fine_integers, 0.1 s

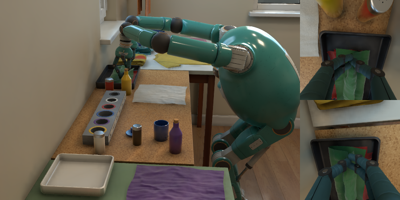R 666 -156 65, 14 0 -99, -99 -7 -14, 0, tips 0 -5 145, 12 3 147, -12 0 146. L 649 50 65, 14 0 -99, 99 8 14, 0, tips 0 10 145, 12 -1 145, -12 -2 146. Base. Camera 224 1875 663, 14 -92 -37, -99 -15 0
66553,-15596,6495,-22281,20670,-1545,0,0,-547,14546,1151,284,14718,-1152,-17,14552,64950,5031,6520,20614,22259,1482,0,0,977,14479,1152,-52,14499,-1152,-192,14647,0,0,0

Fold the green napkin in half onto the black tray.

66030,-15673,5587,-22754,21095,-815,0,0,822,13831,1151,-888,14163,-1151,-809,14141,64516,5017,5712,20948,22630,699,38,0,-139,13970,1152,610,14179,-1152,797,14188,-1,17,0
